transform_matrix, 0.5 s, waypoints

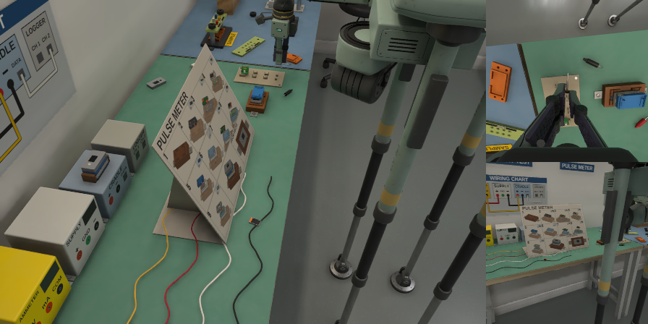R 458 -341 851, 1 0 -100, 10 100 0, 6. Base. Camera 330 922 1550, 14 -72 -68, -98 -20 1
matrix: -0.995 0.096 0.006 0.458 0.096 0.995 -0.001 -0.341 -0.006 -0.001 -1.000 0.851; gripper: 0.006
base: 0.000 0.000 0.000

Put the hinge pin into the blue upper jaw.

matrix: -0.603 -0.798 0.000 0.451 -0.798 0.603 -0.001 -0.307 0.001 0.000 -1.000 0.851; gripper: 0.000
